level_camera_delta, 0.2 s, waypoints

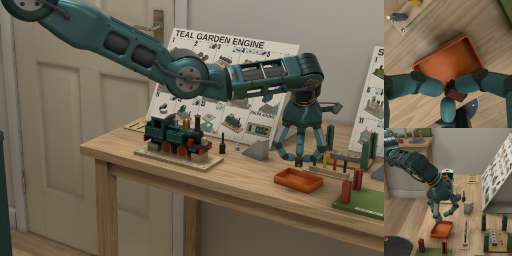R 263 570 1399, 0 100 0, -18 0 -98, 18, tips 0 -15 134, 16 9 137, -16 9 137. Base. Camera 1433, 1 33 94, 100 -2 0

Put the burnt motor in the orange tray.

R500515500500500500486t500500500i493496495m507496495 B501500500
